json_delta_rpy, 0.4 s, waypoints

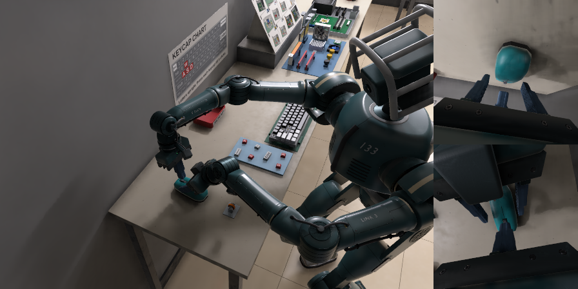R 588 -193 65, -11 15 -98, 80 59 -1, 0. L 567 -168 48, 40 -55 -73, 81 59 -1, 66. Base. Camera 691 535 916, -21 -68 -70, -94 33 -3

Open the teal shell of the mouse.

{"right": {"position": {"x": -1.1, "y": -2.1, "z": -22.0}, "rotation": {"roll": 0.0, "pitch": 0.0, "yaw": -1.0}}, "left": {"position": {"x": 9.6, "y": -8.6, "z": -19.7}, "rotation": {"roll": -0.5, "pitch": 0.0, "yaw": 0.5}}, "base": {"forward": -0.2, "left": 0.0, "turn_left": 0.0}}
